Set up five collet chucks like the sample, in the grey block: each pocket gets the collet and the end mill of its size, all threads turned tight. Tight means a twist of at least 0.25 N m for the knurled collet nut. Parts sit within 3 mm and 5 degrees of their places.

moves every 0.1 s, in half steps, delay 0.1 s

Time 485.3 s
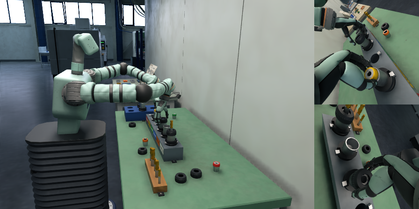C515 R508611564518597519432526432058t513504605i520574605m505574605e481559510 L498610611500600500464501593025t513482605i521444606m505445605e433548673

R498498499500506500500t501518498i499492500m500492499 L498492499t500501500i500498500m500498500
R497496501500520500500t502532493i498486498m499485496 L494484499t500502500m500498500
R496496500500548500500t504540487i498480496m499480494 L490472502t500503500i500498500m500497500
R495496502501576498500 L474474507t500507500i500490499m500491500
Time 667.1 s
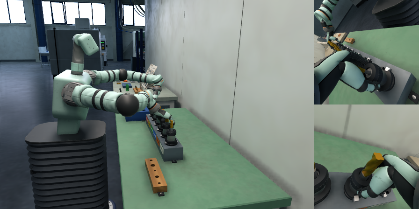C515 R512612540512594531593500463043t507512604i520567605m505566605e469561463 L493612634500600500515500599043t516490604i519433605m505435605e430560677

R499496502500500500500
Lt493486498
hold
hold
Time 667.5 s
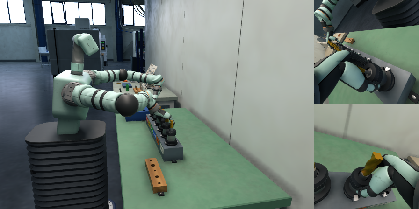C515 R512612540512594531593500464042t508512604i520568605m505566605e469561463 L493612634500600500515500599043t514490605i519433605m505435605e430560676

Rt512514498i498493499m499495499
R502496505498500499500t506507500i499496500m500498500 L497498501500498500500t497494500i500503500m501503500
R504496506497494501500t500499500i501500500m501500500 L497498501500492500500t501500500i500499500m500499500
R505498504499474502500i501501500m500501500 L497498501500474500500t501501500
R503498504500452500500t501499500i500502500m500502500 L497498501500452500500t501501500i500498500m500498500
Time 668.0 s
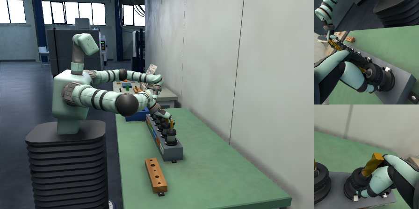C515 R513612540511594531594500466044t507511604i520568605m505567605e469561463 L493612634500600500511500599045t514491605i519432606m505434606e430560677

R502498501500434500500t501499500i500503500m500502500 L496498500500434500500t501502500i500498500m500498500
R502498496500426500500t501498500i500504500m500503500 L496496500498428499500t500503500i500497500m500497500
R502494496501452498500t502493500i500505500m500506500 L496494498498452499500t499505500i500495500m500492500
R502494496501484498500t503495500m500506500 L498496499t499503500m500493500
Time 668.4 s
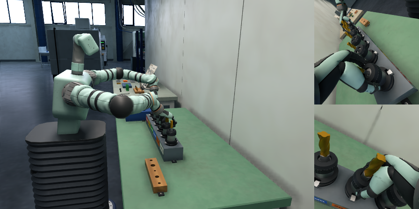C515 R513612541496595532599501511050t508509604i520571605m505570605e463561455 L493612634500600500466500594050t514493605i519430606m505431606e421557683

Rt503497500m500503500 Lm500496500
Rt503499500 Lt499500500i501499500
R497498501t502500500
hold
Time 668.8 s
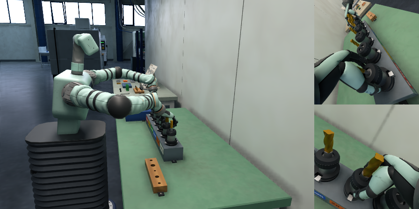C515 R513612541494595532598500518058t511504604i520575605m505575605e463560454 L493612634500600500460500591058t513496605i520426606m505425606e420557684

L496496500
hold
hold
hold
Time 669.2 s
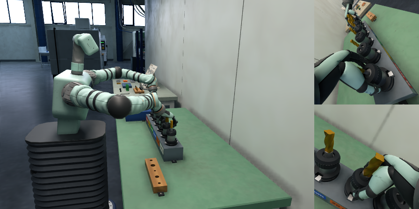C515 R513612541494595532598500518058t512504604i520575605m505575605e463560454 L493612634500600500460500592058t513496605i520426606m505425606e419557684

Rt500507500i500495500m500494500 Lt500495500i500505500m500506500
Rt500512500i500489500m500489500 Lt500489500i500510500m500511500
Rt500513500i500488500m500488500 Lt500489500i500511500m500512500
Rt500503500i500501500m500500499 Lt500494500i500504500m500506500
Rt501518497i499495499m500494498 Lt500494499i499503499m500504498
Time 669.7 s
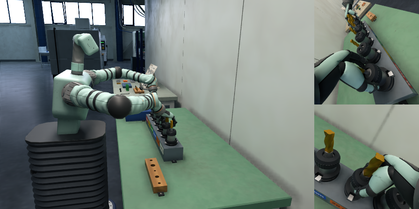C515 R513612541494595532598500518046t513509605i520568606m505568606e463560454 L493612634500600500460500592045t513491605i521433606m505433606e419557684

Rt503533491i498487498m500487496 Lt502477496i498511498m500511496
Rt504540486i498481496m500482494 Lt503463489i498519496m500518494
L497496501t504459486i498521495m500520493
Rt504541484i498478495m499478493 Lt504459485i498523495m500522493
hold
R500496500500510500500 L498496499500508500500e510498494
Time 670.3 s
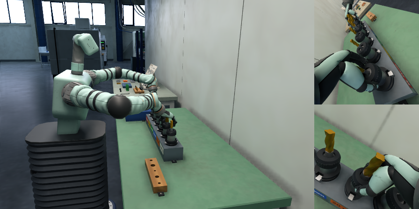C515 R513612541494595532598500518042t513512604i520567605m505567605e463560454 L493612634500600500460500592042t512488605i520433605m505434605e419557684

R498496499500528500500m500479494 L498496499500526500500t505460485i498523494m499522492
R498496499500540500500 L498496499500540500500t504462486i498522494
R497496501500544500500t506540486i498481496m500480494 L498496499500546500500t501464488i498521495m500520493
R497496501499544497500t508538487i497482496m499480494 L496496498501546498500t498466489m501518494
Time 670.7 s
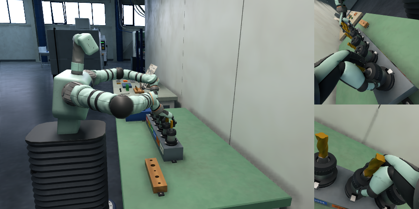C515 R513612541500594533600501497042t508512604i521566605m506567605e464561456 L494612634499600500480500598041t518488605i520432605m504435605e423558682

R498498499499546497500t511536488i497484496m498481494e525500535 L496496498501546498500t495467490m501517495
R498496499499536497500t513534490i496485497m498482495 L496496498500536500500t493467490i499521496
R499496497499518497500t514532491i496486497m499483495 L496496500500518500500t491467490i499520496m501516495
Rt515531491 Lt490468490
